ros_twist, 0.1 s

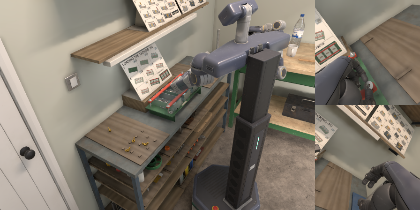R 330 -430 398, 47 13 -88, 85 23 48, 30, tips 15 24 125, 24 69 125, 6 69 125, -10 40 66, -21 40 59. L 499 -144 148, 6 -23 -97, -98 -22 0, 8, tips 17 -30 107, 18 -61 108, 7 -45 63, -10 -42 56, -22 -42 51. Base. Camera -739 981 1038, 71 -42 -57, -55 -83 -7

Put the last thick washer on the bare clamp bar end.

right_twist: {linear: {x: 0.000, y: 0.000, z: 0.000}, angular: {x: 0.00, y: 0.00, z: 0.00}}
right_gripper: {position: 0.030}
right_thumb: {thumb_x: 0.000, thumb_y: 0.000, thumb_z: 0.000}
right_index: {index_x: 0.000, index_y: 0.000, index_z: 0.000}
right_middle: {middle_x: 0.000, middle_y: 0.000, middle_z: 0.000}
right_ring: {ring_x: 0.000, ring_y: 0.000, ring_z: 0.000}
right_little: {little_x: 0.000, little_y: 0.000, little_z: 0.000}
left_twist: {linear: {x: 0.012, y: 0.005, z: -0.017}, angular: {x: 0.00, y: 0.00, z: 0.00}}
left_gripper: {position: 0.000}
left_thumb: {thumb_x: 0.000, thumb_y: 0.000, thumb_z: 0.000}
left_index: {index_x: 0.000, index_y: 0.000, index_z: 0.000}
left_middle: {middle_x: 0.000, middle_y: 0.000, middle_z: 0.000}
left_ring: {ring_x: 0.000, ring_y: 0.000, ring_z: 0.000}
left_little: {little_x: 0.000, little_y: 0.000, little_z: 0.000}
cmd_vel: {linear: {x: 0.000, y: 0.000}, angular: {z: 0.00}}
